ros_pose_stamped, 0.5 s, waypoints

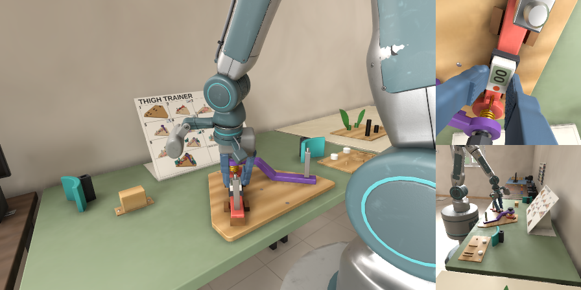R 404 102 56, 29 -6 -95, 29 96 3, 28. Base. Camera -110 261 321, 93 -24 -29, -27 -96 -7
pose: {position: {x: 0.4041, y: 0.1018, z: 0.0564}, orientation: {x: 0.147, y: 0.978, z: -0.009, w: 0.150}}
gripper: {position: 0.0283}
base: {forward: 0.0000, left: 0.0000, turn_left: 0.000}

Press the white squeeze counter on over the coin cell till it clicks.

pose: {position: {x: 0.4052, y: 0.1012, z: 0.0461}, orientation: {x: 0.147, y: 0.978, z: -0.008, w: 0.151}}
gripper: {position: 0.0000}
base: {forward: 0.0000, left: 0.0001, turn_left: 0.000}
